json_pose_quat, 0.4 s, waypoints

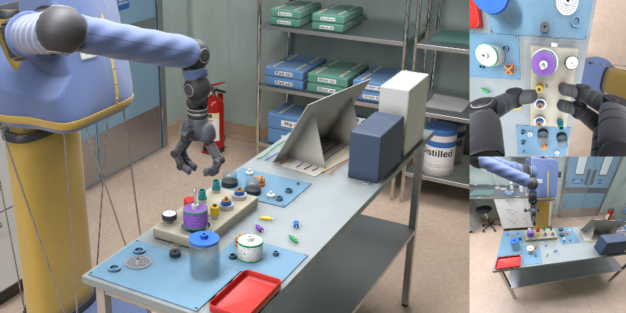R 654 -173 163, 0 0 -100, -100 0 0, 33, tips 0 -28 159, 15 27 160, -15 27 160. Base. Camera 1767 -1875 1052, -46 80 -38, 87 50 0
{"arm": {"position": [0.654, -0.173, 0.163], "rotation": [0.002, 0.707, -0.707, -0.001], "gripper": 0.033, "thumb": [0.000, -0.028, 0.159], "index": [0.015, 0.027, 0.160], "middle": [-0.015, 0.027, 0.160]}, "base": [0.000, 0.000, 0.000]}

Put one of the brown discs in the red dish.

{"arm": {"position": [0.677, -0.053, 0.067], "rotation": [-0.001, 0.707, -0.707, -0.002], "thumb": [0.000, -0.029, 0.159]}}
